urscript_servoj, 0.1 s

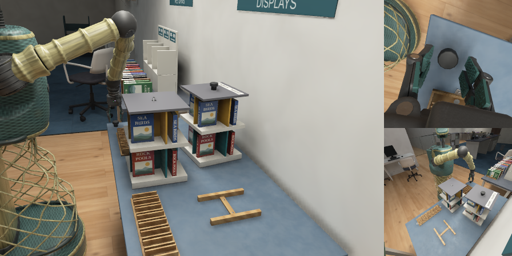R joints 115 -2 49 111 -76 -44 12, 539 170 58, 0 1 -100, 100 -7 0, 58. Torso joints 604. Base. Camera 275 -1562 725, 38 84 -39, 92 -40 4
servoj([2.0024, -0.0380, 0.8558, 1.9412, -1.3261, -0.7620, 0.2146])
rq_move(123)
set_torso([0.604])
set_base([0.000, 0.000, 0.0000])

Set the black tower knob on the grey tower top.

servoj([1.9778, -0.0514, 0.8382, 1.9280, -1.3537, -0.7458, 0.2306])
set_base([0.000, 0.000, -0.0003])
